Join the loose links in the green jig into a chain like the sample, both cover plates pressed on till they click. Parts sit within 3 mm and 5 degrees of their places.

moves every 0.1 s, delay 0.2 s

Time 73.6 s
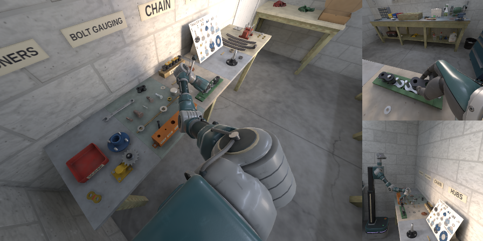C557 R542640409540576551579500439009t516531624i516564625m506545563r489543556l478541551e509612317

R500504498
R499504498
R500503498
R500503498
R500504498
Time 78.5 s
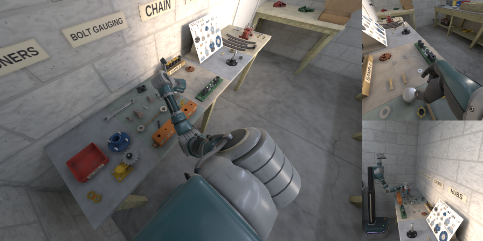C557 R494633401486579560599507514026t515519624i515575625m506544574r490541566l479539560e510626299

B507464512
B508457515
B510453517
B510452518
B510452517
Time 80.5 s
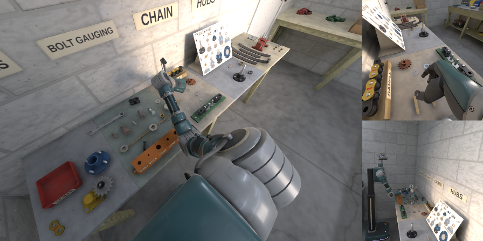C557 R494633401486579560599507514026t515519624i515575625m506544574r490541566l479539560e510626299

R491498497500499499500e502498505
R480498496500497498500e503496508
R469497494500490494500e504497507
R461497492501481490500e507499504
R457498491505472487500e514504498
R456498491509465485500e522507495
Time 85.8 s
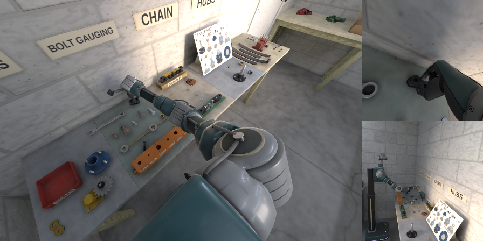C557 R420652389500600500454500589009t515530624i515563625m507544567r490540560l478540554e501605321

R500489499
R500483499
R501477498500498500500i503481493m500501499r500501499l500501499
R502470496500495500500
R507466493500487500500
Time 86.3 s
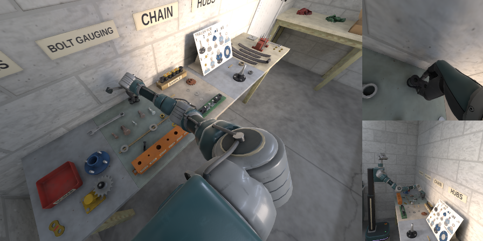C557 R420647389500600500454500589008t515530624i515563626m507544564r490542557l478541551e502604321

R515466489500477500500e527495513
R522471484500470500500e536496514
R527477481500467500500e539497511
R528483479500467501500e537497507
R527488478500470501500
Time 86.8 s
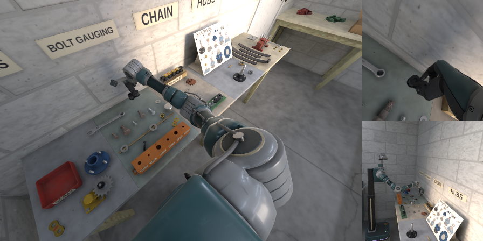C557 R427631383500600500425500567009t515530624i515563625m507545563r490542556l478542551e513602327

R524492480500477500500
R520496484499486500500
R514498489499493500500
R507498494
hold
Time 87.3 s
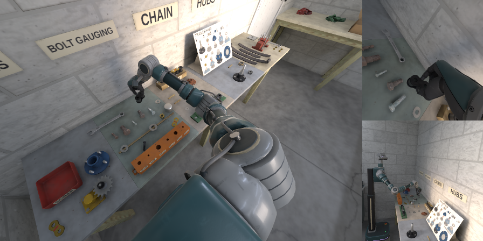C557 R439627374500600501405500531009t515530624i515563625m507545563r490542556l478542551e529602328

hold
hold
hold
hold
R500499498
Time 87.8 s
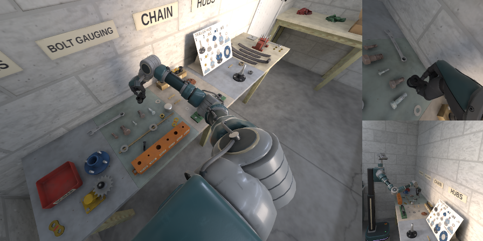C557 R440627374500600500405500530009t515530624i515563625m507545563r490542556l478542551e531602328

hold
hold
hold
B499499497
B498497487
B496494472
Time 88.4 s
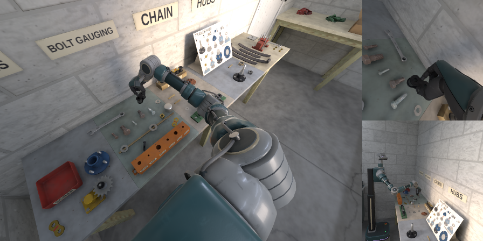C557 R440628374500600500405500530009t515530624i515563625m507545563r490542556l478542551e531602328

B494491456
B491488444
B490486435
B489485429
B488485426
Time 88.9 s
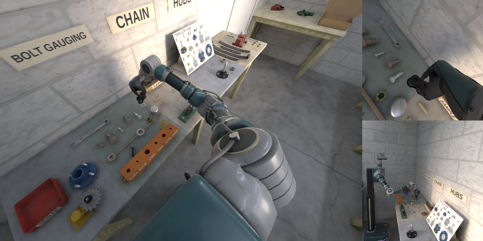C557 R441628374500600500405500530009t515530624i515563625m507545563r490542556l478542551e529602328

B488485427
B489486430
B490487436
B492489446
B494491458
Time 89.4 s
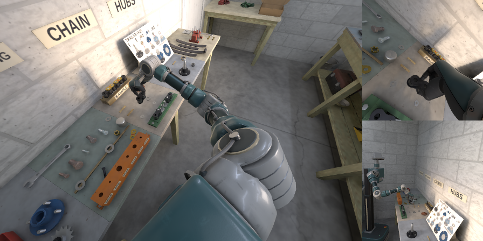C557 R440628374500600500405500530009t515530624i515563625m507545563r490542556l478542551e528602328

B496494471
B498497486
hold
hold
R505499496 B500500499
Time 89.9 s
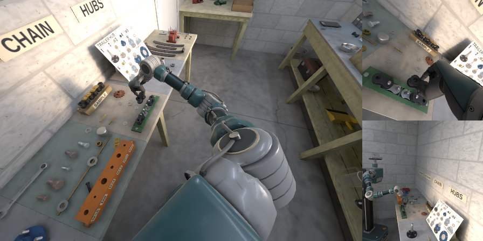C557 R440628374500600500405500530009t515530624i515563625m507545563r490542556l478542551e530602328

R512500494
R518504493500499500500
R517509492499499499500
R510513494499499499500
R503513497
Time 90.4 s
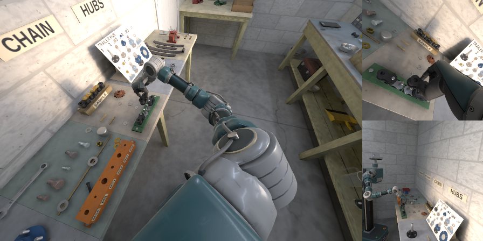C557 R445629372500600500404500529009t515530624i515563625m507545563r490542556l478542551e536603327

R500508498
hold
hold
hold
R495498493500499501500
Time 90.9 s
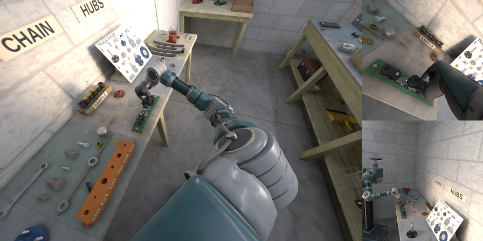C557 R447634371501600499404501529009t515530624i515563625m507545563r490542556l478542551e539605326

R490499489499498502500
R491499490
hold
hold
hold
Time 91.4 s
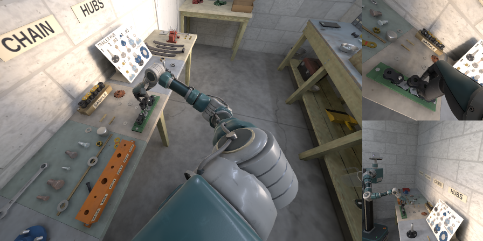C557 R444634368499600498404500527009t515530624i515563625m507545563r490542556l478542551e537606325

R500500499
R500502499
R500504498499500501500
R500504498
R500504499
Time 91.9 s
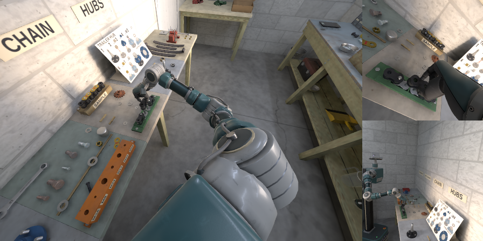C557 R444635368499600498404500527009t515530624i515563625m507545563r490542556l478542551e537606325

R500503499
R500504498
R500504498
R500504499
R500504499
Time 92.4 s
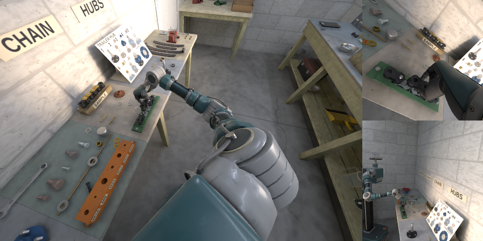C557 R444638368498600497404499527009t515530624i515563625m507545563r490542556l478542551e537607324

R500504499
R500504498
R500504498
R501504498
R501504499
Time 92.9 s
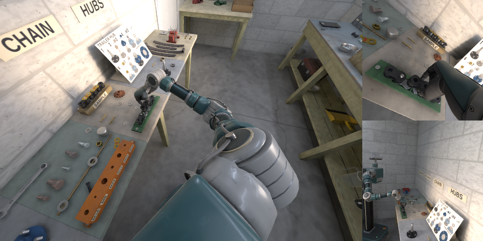C557 R444641368498600497404499527009t515530624i515563625m507545563r490542556l478542551e537608323

R500504499
R500504499
R500504499
R500504498
R500504498
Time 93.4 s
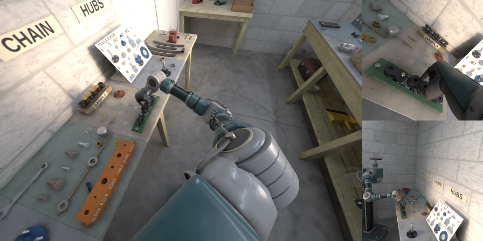C557 R444644368498600497404499527009t515530624i515563625m507545563r490542556l478542551e537609323

R500504499
R500504499
R500504498
R500503498
R500501499
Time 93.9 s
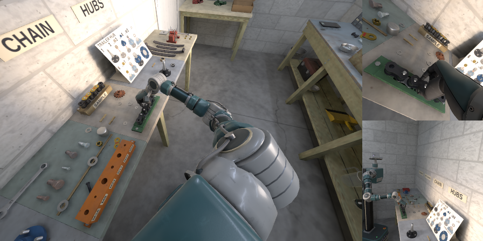C557 R444647368498600497404499527009t515530624i515563625m507545563r490542556l478542551e537609322

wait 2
R500500498t500514496i502487496
Rt500504499i501496499
Rt500499500i500501500
Rt500498500i500501500
R500499499t501498500i500501500
